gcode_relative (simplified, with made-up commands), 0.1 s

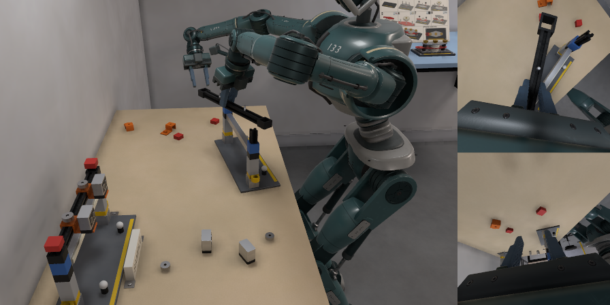R 497 -429 141, -14 64 -76, -98 -21 0, 44. L 416 17 250, 20 -28 -94, -83 -56 -1, 19. Base. Camera 477 1141 734, -5 -86 -51, -100 6 -1

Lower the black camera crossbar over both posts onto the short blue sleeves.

T2 G91 G1 X-9.3 Y-19.2 Z-1.2 A-0.1 B0.4 C-6.1 S0.0
